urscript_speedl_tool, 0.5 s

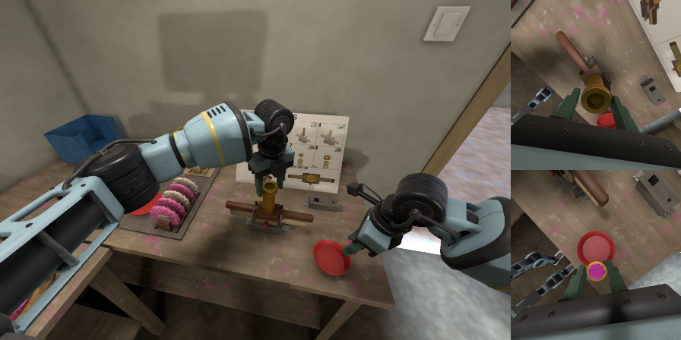R 238 448 264, -20 97 17, 65 0 76, 35. L 41 388 402, 1 100 0, 89 -1 46, 56. Base. Camera 1369, 0 63 78, 100 0 0

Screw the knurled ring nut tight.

speedl(in_tool([0.000, 0.000, 0.000, 0.00, 0.00, 0.00]), a=5) # right
rq_move(204) # right
speedl(in_tool([0.000, 0.000, -0.001, 0.00, 0.00, -0.06]), a=5) # left
rq_move(169) # left
set_base([0.000, 0.000, 0.000])
